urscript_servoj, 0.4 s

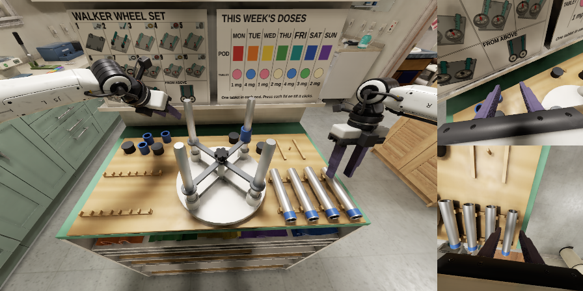R joints 99 60 -107 82 -79 96 20, 437 -416 78, -26 0 -97, 0 -100 0, 50. L joints 98 40 -98 90 -108 52 39, 668 154 173, 62 -23 -75, -33 -94 2, 53. Torso joints 384. Base. Head -3 44. Camera 152 -4 497, 72 -3 -69, -5 -100 0
servoj([1.7259, 1.0536, -1.8613, 1.4301, -1.3833, 1.6765, 0.3566]) # right
rq_move(155) # right
servoj([1.7056, 0.7018, -1.7030, 1.5674, -1.8782, 0.9161, 0.6773]) # left
rq_move(149) # left
set_torso([0.384])
set_base([0.000, 0.000, 0.0000])
set_head([-0.0485, 0.7658])

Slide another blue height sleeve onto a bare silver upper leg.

servoj([1.7270, 1.0533, -1.8610, 1.4294, -1.3830, 1.6782, 0.3560]) # right
servoj([1.6069, 0.7418, -1.7907, 1.5405, -2.0177, 0.8476, 0.8108]) # left
set_torso([0.383])
set_head([-0.0499, 0.7632])
